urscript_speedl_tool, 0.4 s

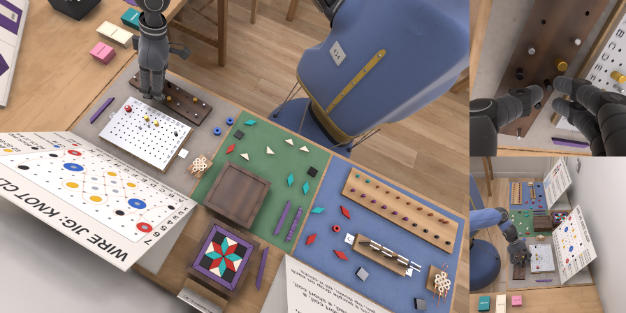R -190 591 413, -17 97 -18, -12 -21 -97, 11, tips 0 -18 176, 15 16 178, -15 16 177. Base. Camera 634, 6 94 34, 100 -6 0

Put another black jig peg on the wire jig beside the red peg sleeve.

speedl(in_tool([0.000, 0.000, 0.000, 0.00, 0.00, 0.00]), a=5)
rq_move(250)
set_thumb([0.000, 0.012, 0.001])
set_index([0.000, -0.010, 0.001])
set_middle([0.000, -0.014, 0.002])
set_base([0.000, 0.000, 0.000])
